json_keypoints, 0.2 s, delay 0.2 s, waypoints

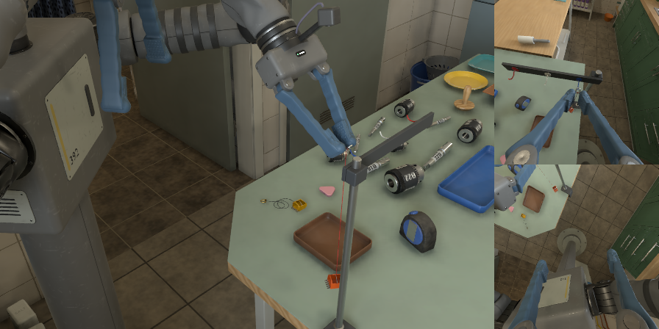R 290 -178 478, 0 0 -100, -12 -99 0, 124. L 551 -118 346, 52 -48 -71, -68 -73 0, 8. Camera 491 -741 745, -10 81 -57, 99 10 -4
{"right": {"points": [290.0, -178.0, 597.8, 298.7, -106.3, 478.0, 281.2, -249.2, 477.7]}, "left": {"points": [489.0, -60.1, 430.7, 541.5, -128.0, 345.7, 560.3, -107.7, 345.6]}}

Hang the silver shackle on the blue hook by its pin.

{"right": {"points": [290.1, -178.0, 597.8, 298.8, -106.3, 478.0, 281.3, -249.2, 477.6]}, "left": {"points": [494.3, -65.4, 422.3, 547.6, -132.6, 337.4, 564.8, -114.0, 337.4]}}
